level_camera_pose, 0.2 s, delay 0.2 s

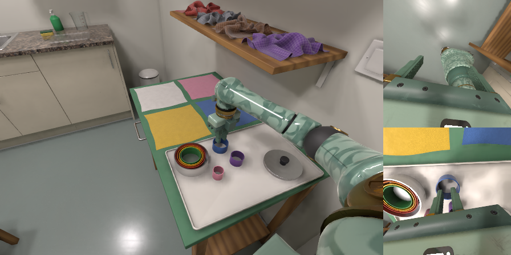R 114 495 487, 0 100 -1, 84 1 54, 19. L -321 464 11, 0 100 1, 84 -1 54, 110. Base. Head -33 42. Camera 1378, 0 67 74, 100 0 0
R528624372500600499584501554019 L420616253500600501584499554110 B500500500 E500500

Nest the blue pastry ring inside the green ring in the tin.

R529632372500600500584500554016
